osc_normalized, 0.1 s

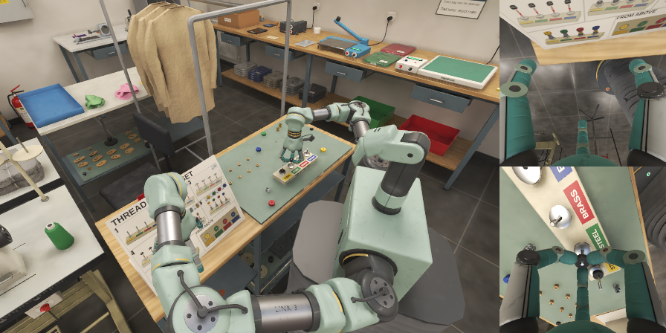R 353 -421 875, 0 0 -100, -9 100 0, 17, tips 0 -18 131, 14 7 132, -14 8 132. L 516 213 1006, 0 0 -100, 0 -100 0, 142, tips 0 82 147, 71 -41 147, -71 -41 147. Base. Camera 181 517 1664, 29 -70 -66, -93 -36 -3

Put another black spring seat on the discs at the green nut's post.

[0.001, 0.004, -0.034, 0.000, 0.000, 0.000, 0.97, 0.000, 0.000, 0.000, 0.000, 0.000, 0.000, 0.000, 0.000, 0.000, 0.000, 0.000, 0.000, 0.000, 0.000, 0.000, -1.00, 0.000, 0.000, 0.000, 0.000, 0.000, 0.000, 0.000, 0.000, 0.000, 0.000, 0.000, 0.000]
